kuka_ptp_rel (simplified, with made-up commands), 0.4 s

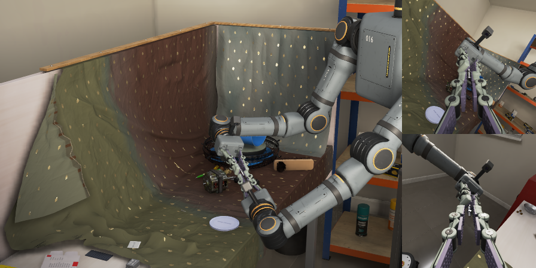R joints 15 9 79 84 -89 85, 518 -55 281, 7 97 -25, 99 -3 17, 13. L joints 35 0 27 101 -100 -86, 522 -8 269, -7 -97 25, -84 19 50, 6. Torso joints 851. Camera 1111 1415 906, -29 -90 -31, -95 31 -1

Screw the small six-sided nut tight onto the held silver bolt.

R: PTP_REL {A1 0.44, A2 -0.02, A3 -0.33, A4 -0.41, A5 -0.58, A6 -46.90}
L: PTP_REL {A1 0.43, A2 -0.06, A3 -1.39, A4 0.57, A5 -0.18, A6 46.33}
L: GRIP(0.0)
